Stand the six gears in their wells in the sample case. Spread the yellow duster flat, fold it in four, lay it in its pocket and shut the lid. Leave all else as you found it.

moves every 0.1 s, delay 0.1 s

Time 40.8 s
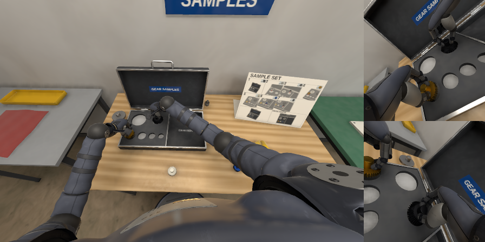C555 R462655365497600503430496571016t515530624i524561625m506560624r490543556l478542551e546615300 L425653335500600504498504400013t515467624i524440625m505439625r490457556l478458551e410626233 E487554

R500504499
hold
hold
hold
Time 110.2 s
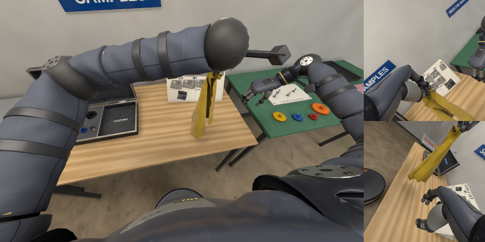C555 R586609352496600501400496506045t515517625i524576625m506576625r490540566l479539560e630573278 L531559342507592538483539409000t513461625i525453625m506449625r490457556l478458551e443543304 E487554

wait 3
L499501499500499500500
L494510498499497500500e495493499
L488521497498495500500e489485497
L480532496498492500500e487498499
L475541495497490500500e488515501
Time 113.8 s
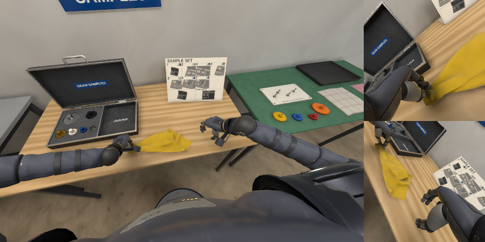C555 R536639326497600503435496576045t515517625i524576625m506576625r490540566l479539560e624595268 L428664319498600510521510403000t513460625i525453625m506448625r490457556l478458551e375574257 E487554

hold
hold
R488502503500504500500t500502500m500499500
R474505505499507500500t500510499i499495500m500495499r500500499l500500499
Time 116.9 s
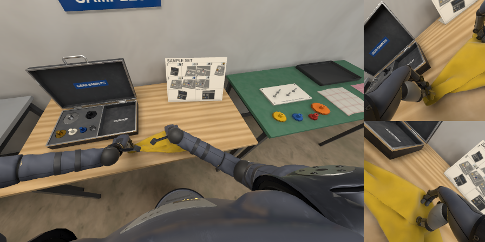C555 R484668335500600500467500594034t515522625i524571626m506571625r490540566l479539560e564629277 L428664319498600510521510403000t513460625i525453625m506448625r490457556l478458551e375574257 E487554

Rt500505500i500494500m500495500
Rt500505500i500494500
Rt500505500i500494500m500495500
Rt500505500i500494500m500495500
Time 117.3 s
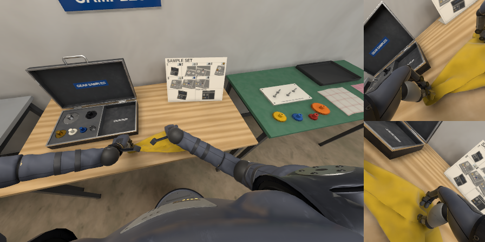C555 R484668335500600500467500594020t515529625i524563626m506565625r490540566l479539560e564629277 L428664319498600510521510403000t513460625i525453625m506448625r490457556l478458551e375574257 E487554

Rt500505500i500494500m500495500
Rt500505500i500494500m500495500
Rt500506499i500493499m500495500
Rt500506499i500493499m500495500
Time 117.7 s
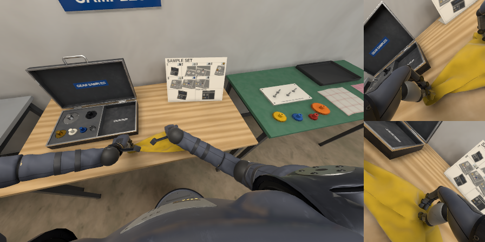C555 R484668335500600500467500594008t515535625i524556626m506559625r490540566l479539560e564629277 L428664319498600510521510403000t513460625i525453625m506448625r490457556l478458551e375574257 E487554

Rt500505500i500494499m500495500
Rt500505500i499494499m500495500
Rt500506500m500495500
Rt500507499m500494499
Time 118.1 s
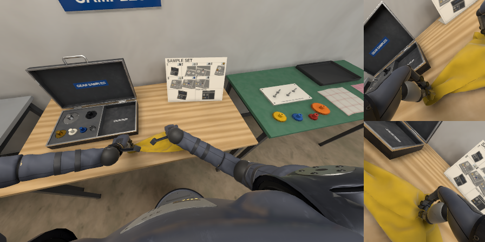C555 R484668335500600500467500594000t515537626i525551626m506553626r490540566l479539560e564629277 L428664319498600510521510403000t513460625i525453625m506448625r490457556l478458551e375574257 E487554

Rt500505498i499497499m500498499
Rt501514496i498493498m499494497r500500499l500500499
Rt502522492i496489496m499491495r500500497l500500497
Rt503528489i495487495m499488494l501500497
Rr500500497
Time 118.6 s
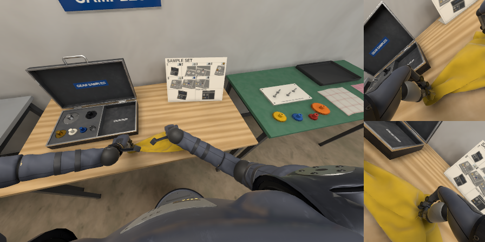C555 R484668335500600500467500594000t515538626i525550626m507551626r490540564l479539558e564629277 L428664319498600510521510403000t513460625i525453625m506448625r490457556l478458551e375574257 E487554

Rr500500497l501501497
Ri497487495r500500497
Rr500500497l500500498
Rr500500497l500500498
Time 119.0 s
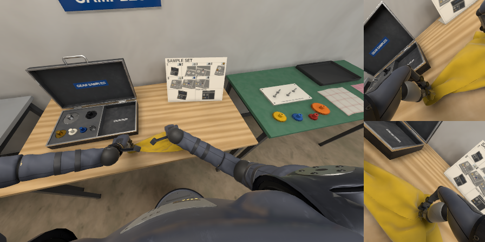C555 R484668335500600500467500594000t516538626i525549625m509551626r490540561l479540555e564629277 L428664319498600510521510403000t513460625i525453625m506448625r490457556l478458551e375574257 E487554

Rt502528489l500500498
Rr500501498l500501498
hold
Rr499501498l500501499
Rr499501499l500501499
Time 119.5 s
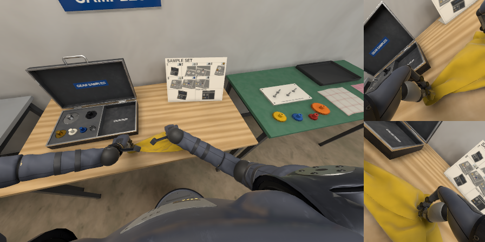C555 R484668335500600500467500594000t516538626i526549625m509551626r490541557l479541552e564629277 L428664319498600510521510403000t513460625i525453625m506448625r490457556l478458551e375574257 E487554

hold
Rr500502499
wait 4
R500501501
hold
hold
hold
R501489503 L502490503
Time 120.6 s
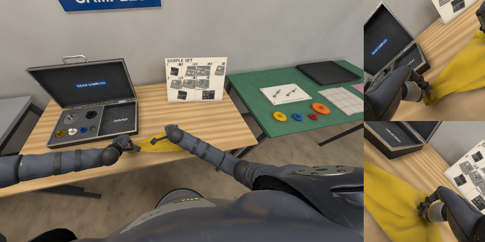C555 R484668335500600500467500594000t516538626i526549625m509551626r490543556l478542551e564629277 L428664319498600510521510403000t513460625i525453625m506448625r490457556l478458551e375574257 E487554

R503475507 L503478507
R506462511 L505466512
R508454513 L507459515500501500500e498478506
R510450517501500500500 L509456518500503500500e499475508
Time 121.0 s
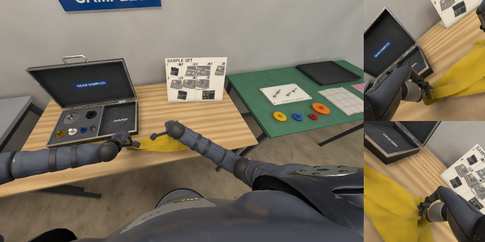C555 R485658338500600500467500594000t516538626i526549625m509551626r490543556l478542551e564628280 L430655322498599510521510403000t513460625i525453625m506448625r490457556l478458551e374570258 E487554

R512450519501499500500 L510455520501505500500e499474507
R512451521502498501500 L510455523501507500500e500474507
R513452523502498501500 L511455525501509499500e501472507
R515454526502498501500 L512456527501511499500
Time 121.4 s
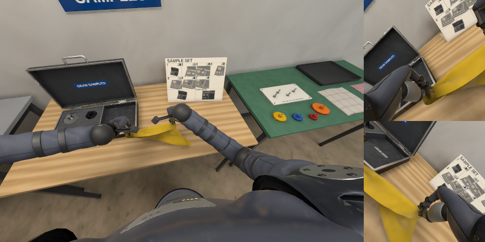C555 R490633347499600503465497594000t516538626i526549625m509551626r490543556l478542551e565621293 L434633332499599511512511401000t513460625i525453625m506448625r490457556l478458551e374556262 E487554

R516455528503498501500 L513456529502513500500
R516457528504498501500 L514456530502514500500
R516457528504498502500 L514456531502514500500e508473510
R517457528504497502500 L513457531502514499500e510473511
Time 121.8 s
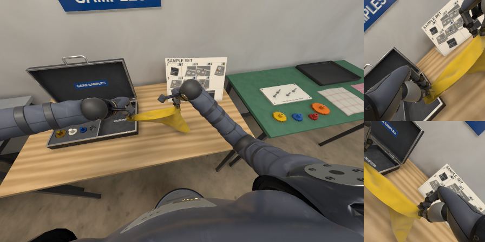C555 R497614360497600508463492592000t516539626i526549625m509551626r490543556l478542551e566613303 L440614345502599513492514401000t513460625i525453625m506448625r490457556l478458551e377545266 E487554

R517457529504497501500 L513457530502514499500e512473511
R517457529504498501500 L514457530503514500500
R517458528504498502500 L514458530503514500500
R516458528504498502500 L513458530502514499500
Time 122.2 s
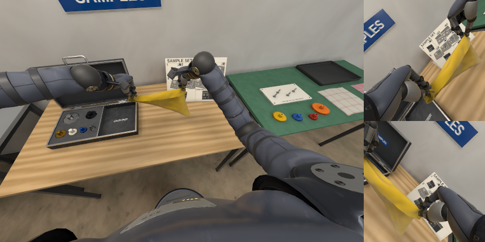C555 R504595373494599513459486590000t516539626i526549625m509551626r490543556l478542551e568602312 L446595359505599516472517406000t513460625i525453625m506448625r490457556l478458551e383534272 E487554

R515461526503498502500 L512461528502513499500
R512469520503498501500 L509469522502510500500
R508479514 L506479515501507500500
R504488507501499501500 L503489507
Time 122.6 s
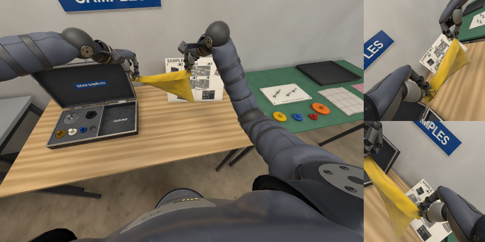C555 R509581382492598517457481588000t516539626i526549625m509551626r490543556l478542551e568594317 L450580369508598517457519412000t513460625i525453625m506448625r490457556l478458551e387532276 E487554

L501497501
R500500500501500500500
hold
hold
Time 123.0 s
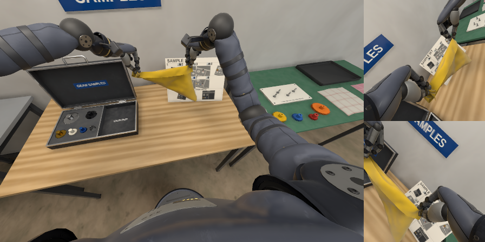C555 R511578384491598518456480588000t516539626i526549625m509551626r490543556l478542551e568592319 L452578371509598517454520413000t513460625i525453625m506448625r490457556l478458551e389532277 E487554

hold
hold
L500499500500501500500
hold
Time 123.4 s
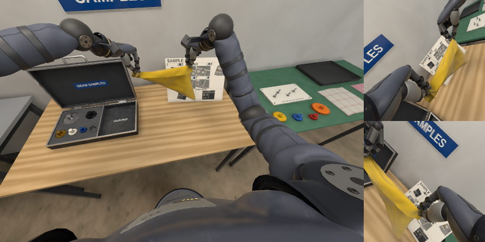C555 R511578384491598518456480588000t516539626i526549625m509551626r490543556l478542551e568592318 L451578371509598517454520413000t513460625i525453625m506448625r490457556l478458551e389532277 E487554

hold
hold
hold
hold
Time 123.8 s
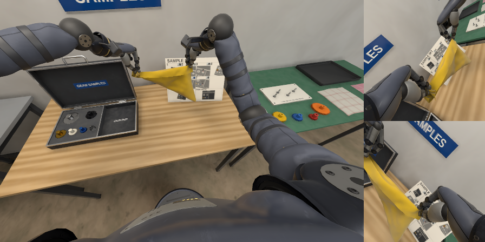C555 R511578384491598518456480588000t516539626i526549625m509551626r490543556l478542551e568592318 L451578371509598517454520414000t513460625i525453625m506448625r490457556l478458551e389532277 E487554

hold
hold
hold
hold
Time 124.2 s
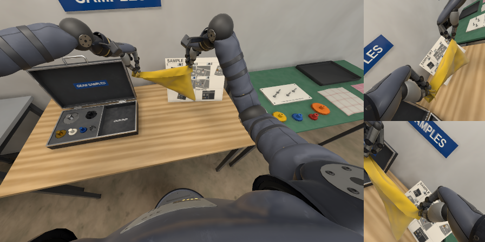C555 R511578384491598518456480588000t516539626i526549625m509551626r490543556l478542551e568593318 L451578371509598517454520414000t513460625i525453625m506448625r490457556l478458551e389532277 E487554

hold
hold
hold
hold
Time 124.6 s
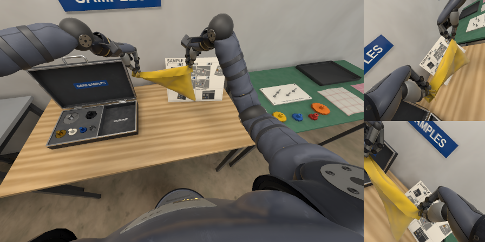C555 R511578384491598518456480588000t516539626i526549625m509551626r490543556l478542551e568593318 L452578371509598517454520414000t513460625i525453625m506448625r490457556l478458551e389532277 E487554

hold
hold
hold
hold
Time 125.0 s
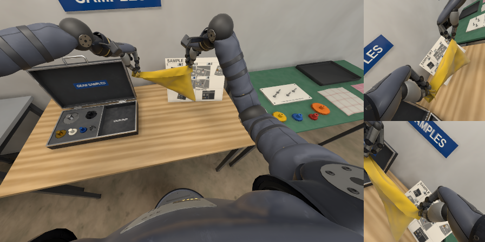C555 R511578384491598518456480588000t516539626i526549625m509551626r490543556l478542551e568593318 L452578371509598517454520414000t513460625i525453625m506448625r490457556l478458551e389532277 E487554

hold
hold
hold
hold
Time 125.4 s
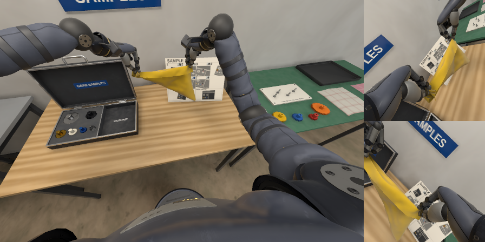C555 R511578384491598518456480588000t516539626i526549625m509551626r490543556l478542551e568593318 L451578371509598517454520414000t513460625i525453625m506448625r490457556l478458551e389532277 E487554

hold
R500512499499500499500 L500513499e500502501
R500526498498500499500 L500527498498500501500e501505503
R501539497497500499500 L501540498497500502500
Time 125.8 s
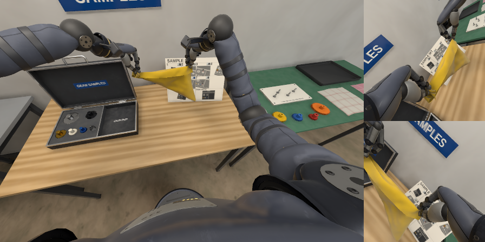C555 R510580384492598518456481588000t516539626i526549625m509551626r490543556l478542551e568593318 L451580371509598517454520413000t513460625i525453625m506448625r490457556l478458551e389532278 E487554

R501548497496500499500 L501548497497500502500
R501553495496500498500 L502553494496500502500
R502553491496500498500 L502553491496500503500e504515507
R503551484496500498500 L504551485496500503500e503513505
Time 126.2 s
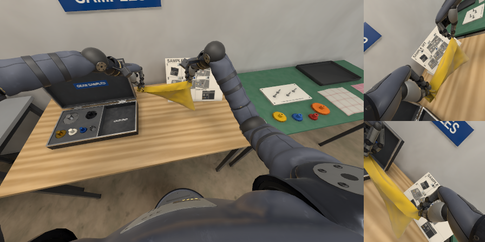C555 R511600382494599512456486589000t516539626i526549625m509551626r490543556l478542551e571603311 L452600369507599512453513413000t513460625i525453625m506448625r490457556l478458551e389539280 E487554

R505549478495500498500 L505548478496500502500e501516504
R506545472495500497500 L506544471495500502500e498514500
R506541466495500497500e517518474 L507541466495500503500
R507540463495500498500 L508540464495500503500
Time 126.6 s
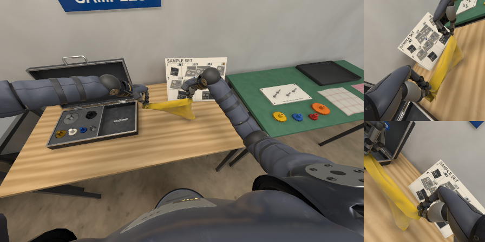C555 R513622373497600505456494589000t516539626i526549625m509551626r490543556l478542551e576612300 L454621360503600505453506412000t513460625i525453625m506448625r490457556l478458551e390545282 E487554

R508538464495500498500 L508539464496500503500
R508539464495500497500 L508540463495500503500
R507539463495500497500 L508538463495500502500
R507539462495500498500 L508538462495500502500
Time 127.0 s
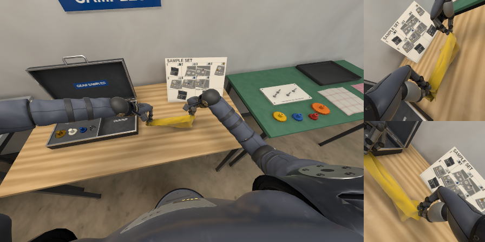C555 R516639357501600498456502590000t516539626i526549625m509551626r490543556l478542551e584619287 L457639344498600498453497412000t513460625i525453625m506448625r490457556l478458551e388554281 E487554

R508537462494500497500 L508537461495500503500
R509531459493500496500 L510532459493500504500e503518500
R508526458492499496500 L510527459492500504500e505514502
R506525472 L507525472495500503500e505516501
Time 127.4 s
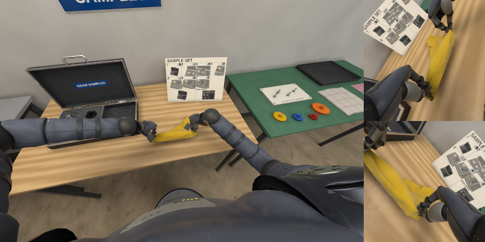C555 R520655339506599489456512589000t516539626i526549625m509551626r490543556l478542551e590623274 L461655326495599489453488412000t513460625i525453625m506448625r490457556l478458551e388565279 E487554

R503525489498500499500 L503524488e505517500
R499522502500500500500 L499522502501500500500e504513500
R497518509501500501500 L497519509502500499500e503512499
R499511507 L497511507
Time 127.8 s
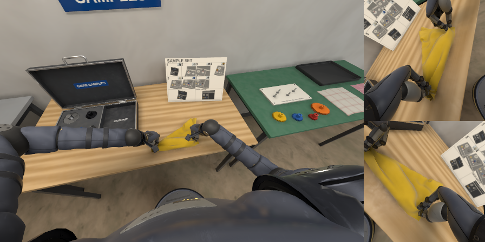C555 R521666333508599485456516588000t516539626i526549625m509551626r490543556l478542551e591624268 L463666320492599486454484413000t513460625i525453625m506448625r490457556l478458551e391573280 E487554

hold
R500501500501500500500 L500501500
hold
hold
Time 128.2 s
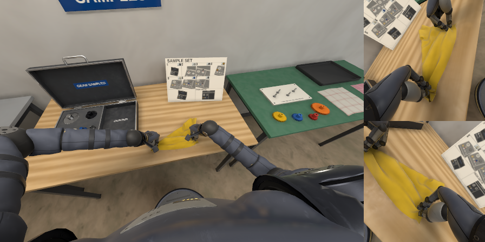C555 R521668334507599486456515588000t516539626i526548625m509551626r490543556l478542551e590625269 L462668321493599487454485413000t513460625i525453625m506448625r490457556l478458551e391574280 E487554

hold
Rt502525490i495491496m497491494
Rt501510496i498501500m498501498r500500503l501499503
Rt500491499i499516501m498516500r500497505
R501501501t500482499i498521500m499519500r500498508l500498505
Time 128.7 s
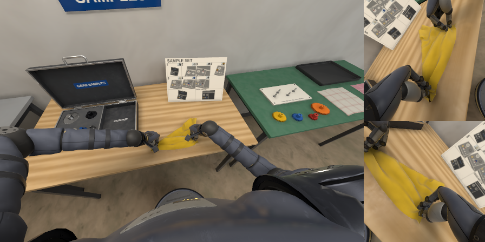C555 R521668334507599487456515588000t515539625i526551626m507553625r490543558l479541553e590625268 L462668321493599487454485413000t513460625i525453625m506448625r490457556l478458551e391574280 E487554

Rt500480499i498522499m499520500l500499503
Rt500488500i498519499m499514500r500500504
Rt500496500i498515499m500510500r500500502l500500502
Ri499511500
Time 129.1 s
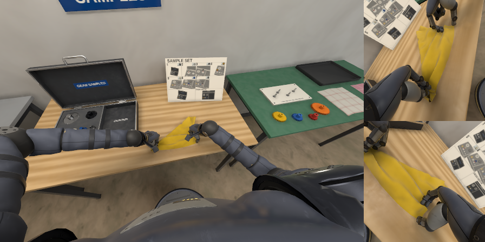C555 R521668334507599487456515588037t515521624i523572624m505573624r490541565l479540556e591625269 L462668321493599487454485413000t513460625i525453625m506448625r490457556l478458551e391574280 E487554

Rt500501500r500500501l500500502
Rm501502501
Ri500503501m501501501l501500501
Ri501502502m501500502
R500497500i501501502m501499501
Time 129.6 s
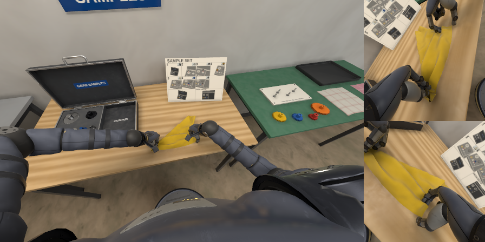C555 R521668335507599487456514588040t515521624i523576624m506576625r490541566l479539559e591624268 L462668321493599487454485413000t513460625i525453625m506448625r490457556l478458551e391574280 E487554

R500487500499499500500i501501502m501499501l500500501
R499483500500496501500i501499501m500498500
R499488498501492501500i500496500m499497500
R499494497501489501500i500495500
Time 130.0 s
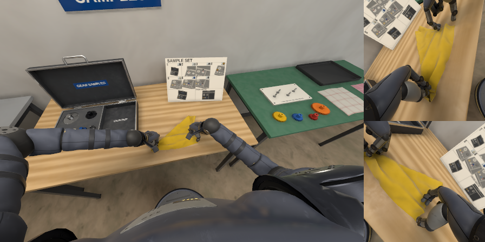C555 R521662334507599488450514586039t515521624i524576626m507574626r490541566l479539560e593623270 L462668321493599487454485413000t513460625i525453625m506448625r490457556l478458551e391574279 E487554

R498498498500487501500i500496499
R498499498500487501500
R498499498501487502500
R498499498501487502500
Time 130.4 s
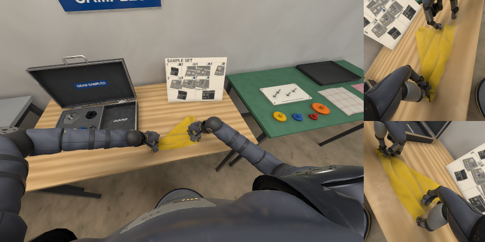C555 R520662333507599490434512574036t515521624i524572625m506573626r490541566l479539560e596620272 L462668321493599487454485413000t513460625i525453625m506448625r490457556l478458551e391574279 E487554

R498499497500487502500
R499499497500487502500
R498499498501487502500
R498499498501487501500
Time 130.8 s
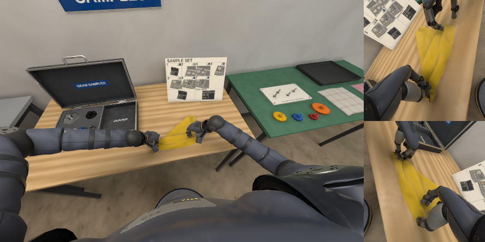C555 R520661332506599492422510561036t515521624i524572625m506573626r490541566l479539560e599618274 L462668321493599487454485413000t513460625i525453625m506448625r490457556l478458551e391574279 E487554

R498499498501488501500
R499499498500488502500
R499499498500487502500
R498499498501487502500
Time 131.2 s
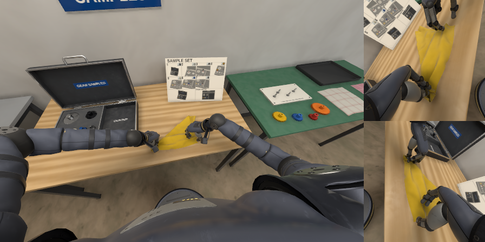C555 R519661331506600494411507545036t515521624i524572625m506573626r490541566l479539560e601615277 L462668321493599487454485413000t513460625i525453625m506448625r490457556l478458551e391574280 E487554

R498499498501487501500
R498499497501487501500
R498499497500487502500
R499499498500487502500
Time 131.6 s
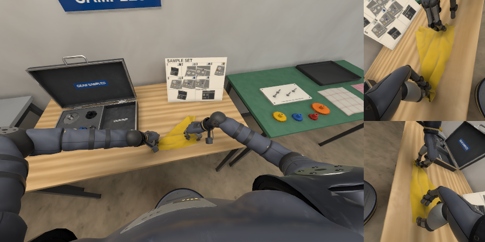C555 R518660330504600497403505524036t515521624i524572625m506573626r490541566l479539560e603612280 L462668321493599487454485413000t513460625i525453625m506448625r490457556l478458551e391574280 E487554

R499499498501488501500
R498499497501488501500
R498499498500487502500
R499499498500487502500
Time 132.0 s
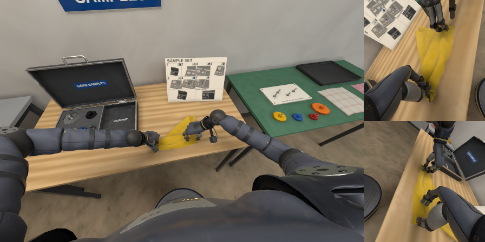C555 R517660329503600499400503507036t515521624i524572625m506573626r490541566l479539560e602611282 L462668321493599487454485413000t513460625i525453625m506448625r490457556l478458551e391574280 E487554

R498499498501487501500
R499499498501488501500
R499499498500490501500
R499499499500493501500
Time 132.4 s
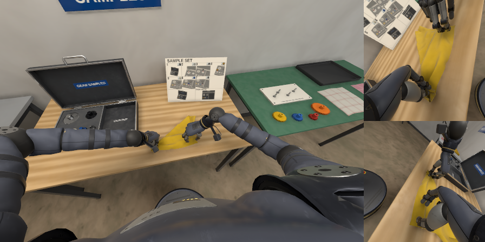C555 R517660328501600500401501487036t515521624i524572625m506573626r490541566l479539560e601610285 L462668321493599487454485413000t513460625i525453625m506448625r490457556l478458551e391574280 E487554

hold
hold
hold
R500506500500497500500
R500512500500494500500
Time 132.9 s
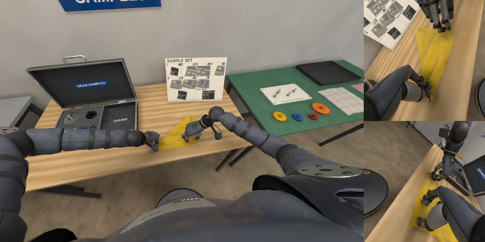C555 R516659328500600500401500484036t515521624i524572625m506573626r490541566l479539560e601610286 L462668321493599487454485413000t513460625i525453625m506448625r490457556l478458551e391574280 E487554

R500516501500493500500
R500518502500493500500
R500517501
R500513500
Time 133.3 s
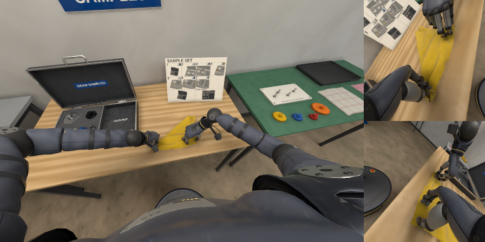C555 R516666328500600500403500474036t515521624i524572625m506573626r490541566l479539560e598612287 L462668321493599487454485413000t513460625i525453625m506448625r490457556l478458551e391574279 E487554

R500508499
hold
hold
Rm501501501
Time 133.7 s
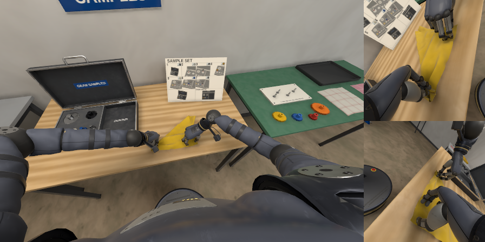C555 R516669329499600501404500474036t515521624i524572625m506572625r490541566l479539560e597612287 L462668321493599487454485413000t513460625i525453625m506448625r490457556l478458551e391574280 E487554

Rt500504500i500497501m501497501
Rt500505500i500496501m500496501
Rt500505500i500495500m500496500
R502505500t500505500i500493499m500495500
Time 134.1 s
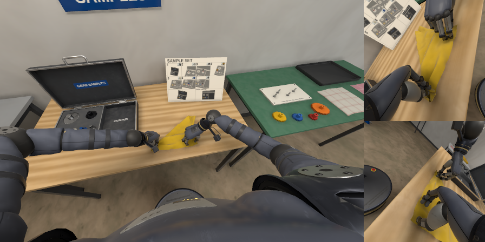C555 R516669329499600501404499474031t515524625i524569626m506569625r490541566l479539560e597612287 L462668321493599487454485413000t513460625i525453625m506448625r490457556l478458551e391574280 E487554

Rt500505500i500493499m500495500
Rt500505500
Rt500506499i500496500m500496500
Ri500496500m500496500
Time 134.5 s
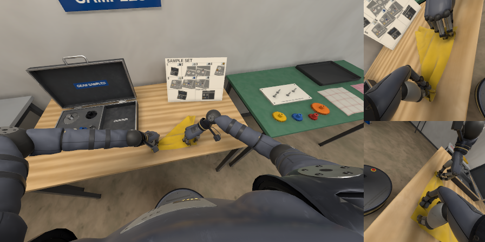C555 R516669329499600501404500474022t515527625i524563625m506565625r490541566l479539560e597612287 L462668321493599487454485413000t513460625i525453625m506448625r490457556l478458551e391574280 E487554

Rt500505500i500496500m500496500
Ri500496500m500496500
Rt500504500i500496500m500501500
Rt500505500i500495500
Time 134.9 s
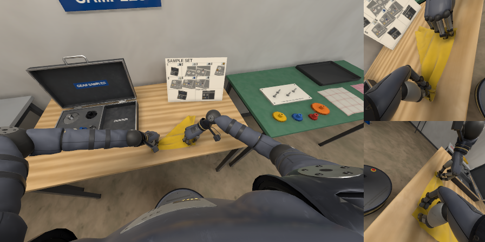C555 R516669329499600500404499474013t515532625i524558625m506562625r490541566l479539560e597612287 L462668321493599487454485413000t513460625i525453625m506448625r490457556l478458551e391574280 E487554

Rt500505500i500495500
Rt500505500i499494500m500501501
Rt500506500i499499500
R503505500500499499500t500506500
